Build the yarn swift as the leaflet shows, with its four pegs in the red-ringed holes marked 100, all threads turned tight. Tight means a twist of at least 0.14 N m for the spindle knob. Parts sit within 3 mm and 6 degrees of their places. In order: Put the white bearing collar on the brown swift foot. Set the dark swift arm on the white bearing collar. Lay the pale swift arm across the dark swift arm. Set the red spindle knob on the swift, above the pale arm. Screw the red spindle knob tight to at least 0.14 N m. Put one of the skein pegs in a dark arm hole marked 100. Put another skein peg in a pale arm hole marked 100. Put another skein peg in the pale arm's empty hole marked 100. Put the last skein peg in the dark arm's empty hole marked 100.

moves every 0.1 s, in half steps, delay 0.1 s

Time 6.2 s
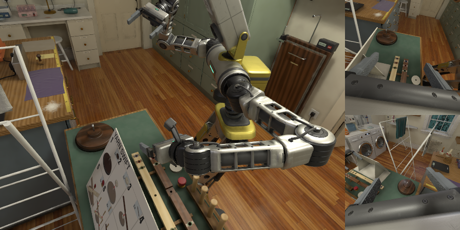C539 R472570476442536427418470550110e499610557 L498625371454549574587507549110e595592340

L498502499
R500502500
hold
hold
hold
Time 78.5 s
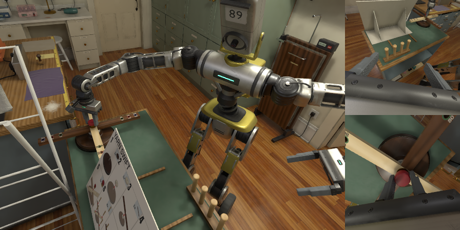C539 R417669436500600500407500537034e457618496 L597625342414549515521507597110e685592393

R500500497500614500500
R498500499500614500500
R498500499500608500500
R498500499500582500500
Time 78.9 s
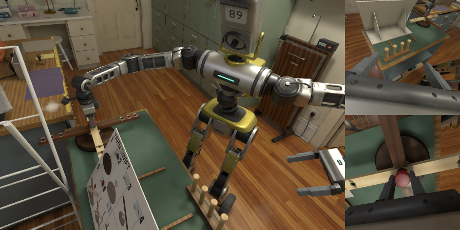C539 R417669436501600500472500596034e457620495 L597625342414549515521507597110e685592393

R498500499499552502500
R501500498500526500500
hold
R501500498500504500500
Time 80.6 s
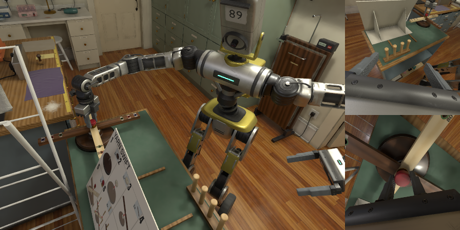C539 R417669436500600500530500595049e457620495 L597625342414549515521507597110e685592393

hold
R502496501
R500482500
R500464500
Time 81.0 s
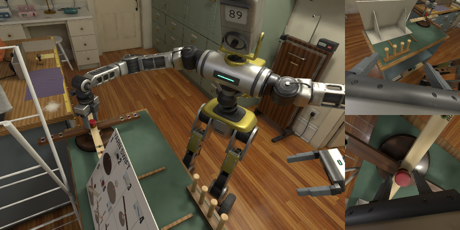C539 R417669436500600500530500595051e457620495 L597625342414549515521507597110e685592393

R504452498500498503500
R511448493502494507500
R527462485503484510500
R543478475503476512500
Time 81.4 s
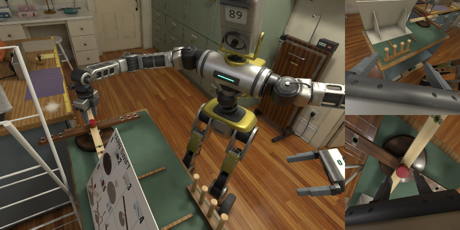C539 R418660435498600500529500596051e456617495 L597625342414549515521507597110e685592393

R555494469503470512500
R564502464502466514500
R566508461502464514500
R568510459500464516497
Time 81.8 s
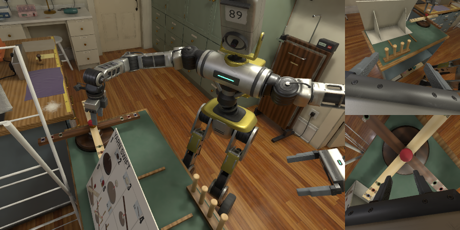C539 R431658428486599500505500600051e457618495 L597625342414549515521507597110e685592393

R566512458499464514500e500504490
R566512458498466516500
R565512457496466515500
R565512457496466515500
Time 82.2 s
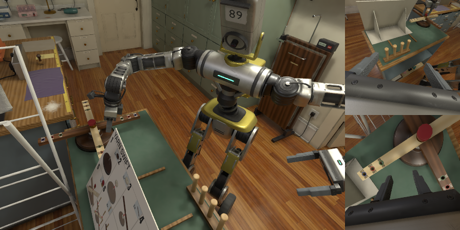C539 R445660419475597495479500598048e457620492 L597625342414549515521507597110e685592393

R563512455495464516500
R563512455492464517497
R563512455490466515500
R563512455490466515500
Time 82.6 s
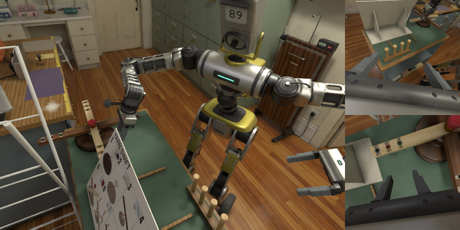C539 R457662411467593484457500590045e457622488 L597626342414549515521507597110e685592393

R561512454490466515500
R561514454489466514500
R561512454487466513500
R563512453487466513496
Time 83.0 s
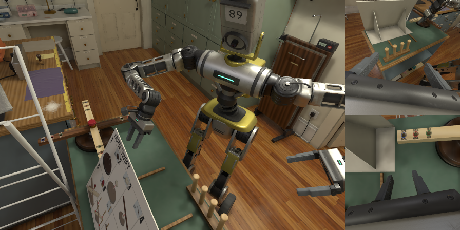C539 R472665400463587467434500575045e459627481 L597626342414549515521507597110e685592393

R563512453486466512500e508512473
R561512454486464512500
R562510457484464510500
R565510457485466509500
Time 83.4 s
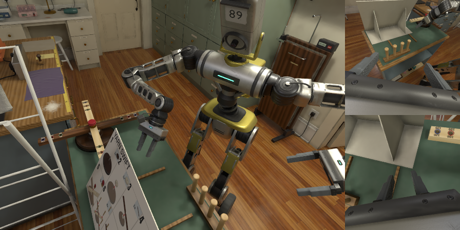C539 R483667391465580451419500558041e461629476 L597626342414549515521507597110e685592393

R565510459484466508500
R565510462482464506500
R566510468483464505500
R569506470485464503500e507510488
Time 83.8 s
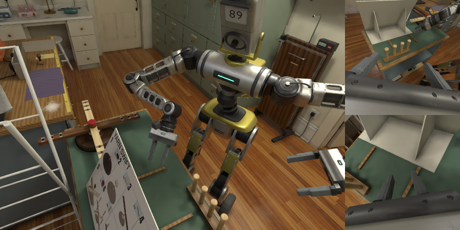C539 R497669382475571435406500535041e463633473 L597626342414549515521507597110e685592393

R571504474485464503500e507508488
R573502478483464502500e509512492
R573502481484464500500e509512492
R572500483486464499500
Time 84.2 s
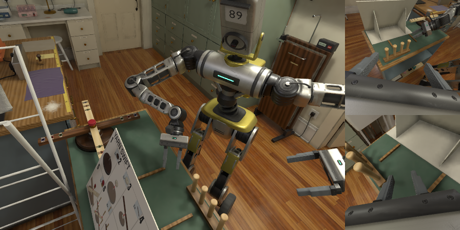C539 R514671376495562421400500506041e466636470 L597625342414549515521507597110e685592393

R572496480487466500500
R569494478488468499500
R554494479491474498500
R535496484496482499500
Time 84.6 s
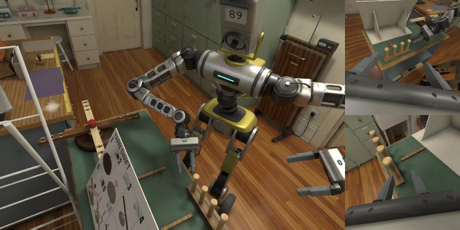C539 R527670372513555417401500484041e467638467 L597625342414549515521507597110e685592393

R517496491
R505498497
hold
hold
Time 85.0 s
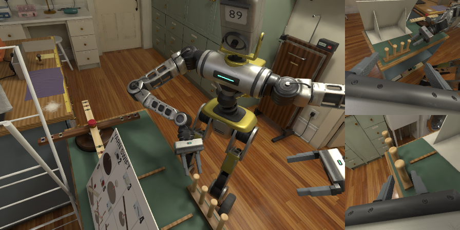C539 R532669370520553418403500476041e468638464 L597625342414549515521507597110e685592393

R502508491
R504516478
R509522466498498499500
R510524462e518508474
R509522469e517506475
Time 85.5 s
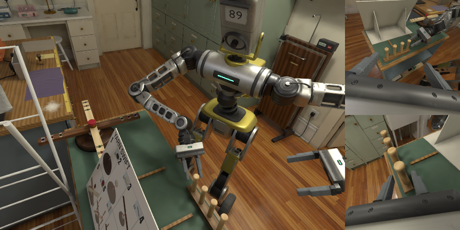C539 R533673365521553418403500476041e472640460 L597625342414549515521507597110e685592393

R506516477
R503508487
R501502496
R500500500
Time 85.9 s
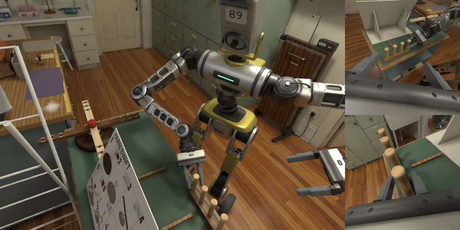C539 R535676360521553418403500476041e473641458 L597626342414549515521507597110e685592393

hold
R500500500500500500460
hold
hold
hold
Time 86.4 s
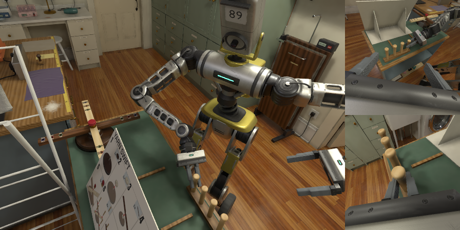C539 R535676360521553418403500476017e473641458 L597625342414549515521507597110e685592393

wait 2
R500486500
R499470502
R499456502
R496452502500502500500
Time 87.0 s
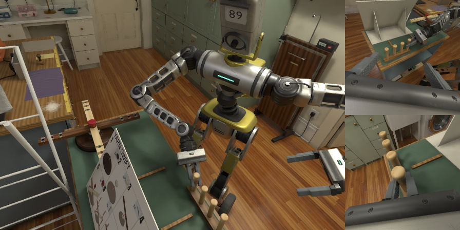C539 R534673361521553418403500476017e473639457 L597625342414549515521507597110e685592393

R479452507500506500500e483468502
R459456513500510500500
R431466522500516500500
R411474529500522500500
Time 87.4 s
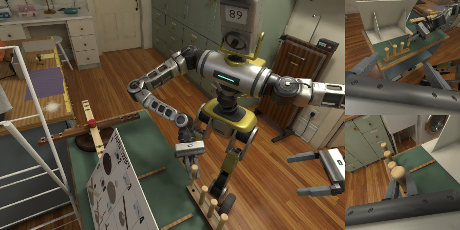C539 R528662363516553417402500481017e467632461 L597625342414549515521507597110e685592393

R397482534500524500500e467482565
R393486536500526500500e468476567
R390490536500526500500
R392490537500526500500
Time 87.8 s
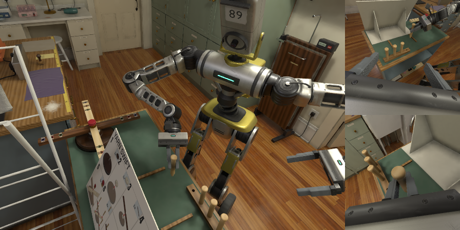C539 R509658369503553415400500497017e462629472 L597626342414549515521507597110e685592393

R394490538500526500500
R394490538500526500500e486476563
R394490538500526500500
R394488538500526500500
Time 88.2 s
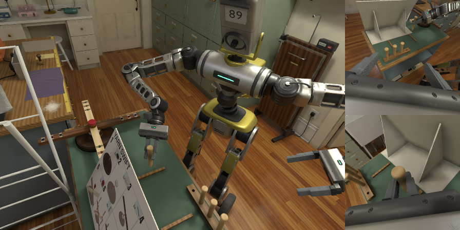C539 R487656377487553416401501516017e458625486 L597625342414549515521507597110e685592393

R394486541500526500500
R395484543500526500500
R395484543502526501500e499474550
R394486541500524500500e501474544
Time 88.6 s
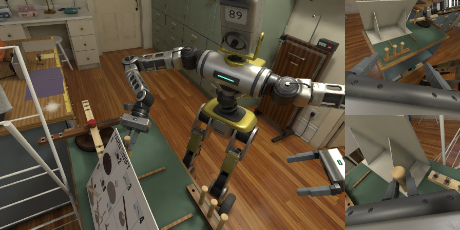C539 R464653386471553420406501534017e457621499 L597625342414549515521507597110e685592393

R392486540500524500500e502476540
R395488540500524500500
R395490537500524500500
R393496536499524502500
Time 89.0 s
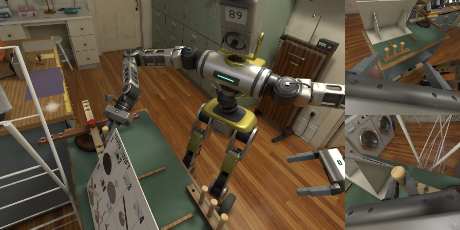C539 R441650395458553426413501550017e458616507 L597625342414549515521507597110e685592393

R392500537500524503500
R393504536502524501500
R392508534500524500500
R394510531500522500500e497498490
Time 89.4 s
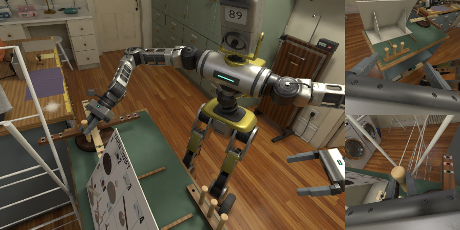C539 R418650402445553435424500565017e458616509 L597625342414549515521507597110e685592393

R398510529500520500500e495494483
R408508527500518500500
R430506521500514500500
R453504514500510500500
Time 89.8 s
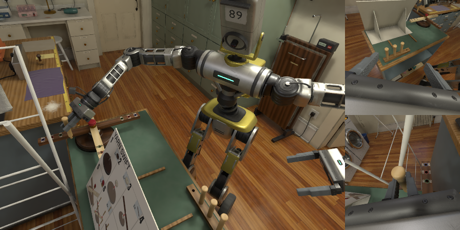C539 R397652409436553444434500575017e458615507 L597625342414549515521507597110e685592393

R478502506499506502500
hold
hold
hold
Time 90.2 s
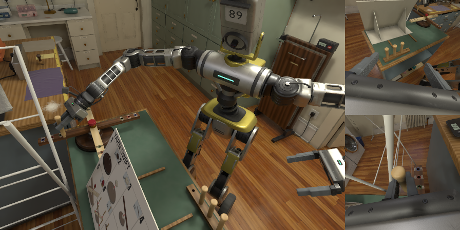C539 R390653411433552447438501578017e457616505 L597626342414549515521507597110e685592393

R485500503
R465500506
R449500506
R441500507
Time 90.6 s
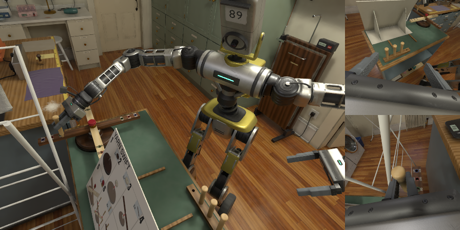C539 R387653411433552447438501578017e457616504 L597625342414549515521507597110e685592393

R444500507
R454502507
R472510503502500501500
R489516501
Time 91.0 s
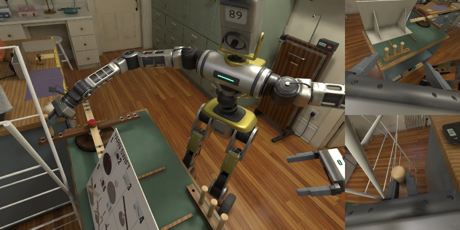C539 R375654413433552447438500578017e456616497 L597625342414549515521507597110e685592393

R497520500
R500520500
R500524500
R503526500
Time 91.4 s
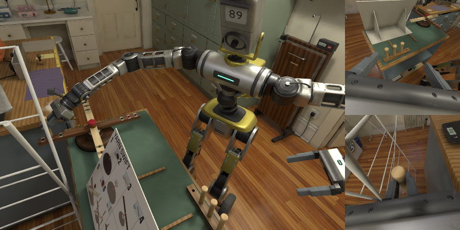C539 R374658413433552447438500578017e457618496 L597625342414549515521507597110e685592393

R502528501
R500528500501500498500
R500520500
hold
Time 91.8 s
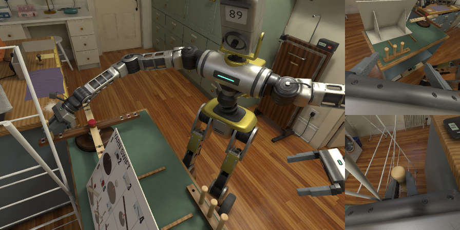C539 R374662413433552447438500578017e457619496 L597625342414549515521507597110e685592393

hold
R500504500
R500496500501500498523
R500494500
hold
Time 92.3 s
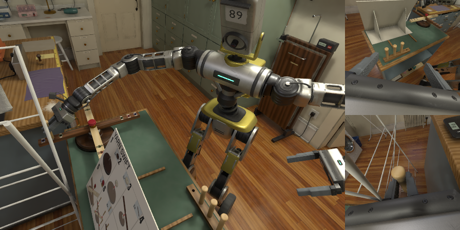C539 R374662413434553447438500578040e457619496 L597626342414549515521507597110e685592393

hold
R503500502
R514496511
R526492523
